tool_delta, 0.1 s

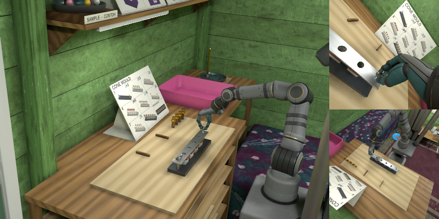R 227 754 1579, 0 100 0, -88 0 47, 10, tips 12 26 105, 18 48 106, 3 49 105. Base. Camera 854, 2 39 92, 100 -5 0

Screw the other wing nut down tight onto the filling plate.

R500500507500500500490t501512496i499493497m500495498 B500500500
